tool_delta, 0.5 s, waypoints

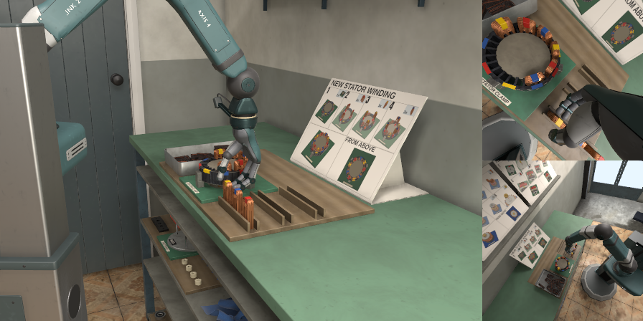R -32 380 1083, -55 80 -24, 73 60 32, 30, tips 15 24 124, 24 69 125, 7 69 125. Base. Camera 462, 0 29 96, 100 1 0

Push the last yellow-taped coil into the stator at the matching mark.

R500512516500500500483t500509500i500492500m500490500 B500500500
